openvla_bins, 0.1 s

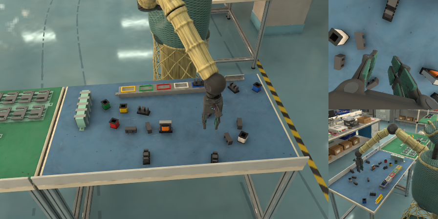R 212 62 1263, 3 72 70, -100 -3 8, 39. Base. Camera 1027, -4 -71 -70

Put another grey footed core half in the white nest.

129 141 115 128 130 130 88 128 128 128
